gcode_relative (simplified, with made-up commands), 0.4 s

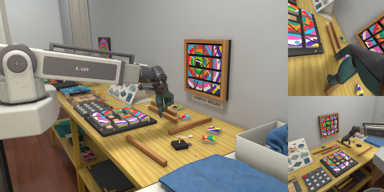R 609 211 889, 3 -2 -100, 51 86 0, 63, tips 15 9 122, 23 87 123, 7 86 123, -8 31 78, -18 32 70. Base. Camera 271 -889 1289, 21 94 -26, 97 -23 -4

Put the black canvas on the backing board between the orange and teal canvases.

G91 G1 X44.6 Y84.3 Z-0.3 A-1.9 B-3.2 C-10.4 S62.9
